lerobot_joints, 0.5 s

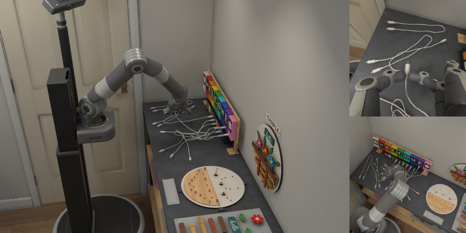R joints 33 39 45 115 7 39 -30, 543 197 940, -1 59 -81, 98 15 10, 4, tips 0 -16 159, 30 103 174, 0 11 162, -30 94 176. Torso joints 763. Base. Camera 215 -1890 2144, 13 85 -50, 99 -16 -1
{"j1.pos": 33.0, "j2.pos": 39.3, "j3.pos": 45.1, "j4.pos": 115.0, "j5.pos": 6.6, "j6.pos": 39.2, "j7.pos": -30.2, "grip.pos": 2, "thumb_x.pos": 0.0, "thumb_y.pos": -16.2, "thumb_z.pos": 158.8, "index_x.pos": 30.3, "index_y.pos": 102.9, "index_z.pos": 173.5, "middle_x.pos": 0.0, "middle_y.pos": 10.7, "middle_z.pos": 161.8, "ring_x.pos": -30.3, "ring_y.pos": 94.2, "ring_z.pos": 176.2, "t1.pos": 763.5, "forward.pos": 0.0, "left.pos": 0.0, "turn_left.pos": 0.0}

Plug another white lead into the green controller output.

{"j1.pos": 26.0, "j2.pos": 33.0, "j3.pos": 41.9, "j4.pos": 122.7, "j5.pos": 29.4, "j6.pos": 11.2, "j7.pos": -5.0, "grip.pos": 0, "thumb_x.pos": 0.0, "thumb_y.pos": 3.6, "thumb_z.pos": 144.7, "index_x.pos": 30.3, "index_y.pos": 107.6, "index_z.pos": 170.2, "middle_x.pos": 0.0, "middle_y.pos": -21.4, "middle_z.pos": 136.6, "ring_x.pos": -30.3, "ring_y.pos": 94.1, "ring_z.pos": 176.3, "t1.pos": 763.5, "forward.pos": 0.1, "left.pos": 0.0, "turn_left.pos": 0.0}
